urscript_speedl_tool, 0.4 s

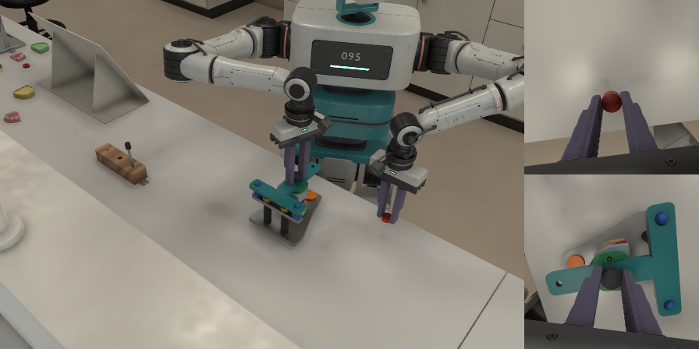R 92 821 1024, 1 100 0, -86 1 -51, 26. L 325 902 969, 0 100 0, -76 0 65, 26. Base. Camera 966, 1 62 78, 100 -1 0

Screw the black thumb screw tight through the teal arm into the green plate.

speedl(in_tool([0.000, 0.000, 0.003, 0.01, 0.00, 2.09]), a=5) # right
rq_move(255) # right
speedl(in_tool([0.000, 0.000, 0.000, 0.00, 0.00, 0.00]), a=5) # left
rq_move(255) # left
set_base([0.000, 0.000, 0.000])
